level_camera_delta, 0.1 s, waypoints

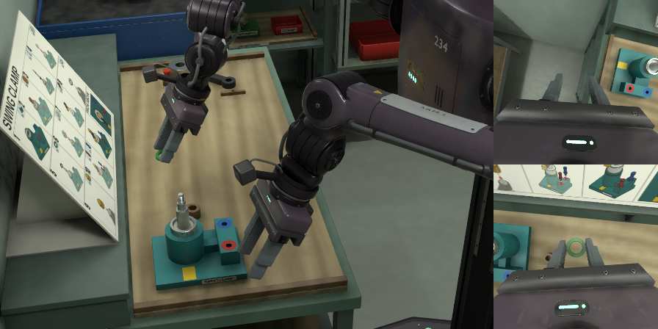R -188 887 1288, -44 88 -15, -33 -1 94, 34. L -18 821 902, -45 88 -14, -29 0 96, 46. Base. Camera 1010, -2 58 81, 100 3 0

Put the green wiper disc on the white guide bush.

R512481451499487500466 L500500500500501500500 B500501500
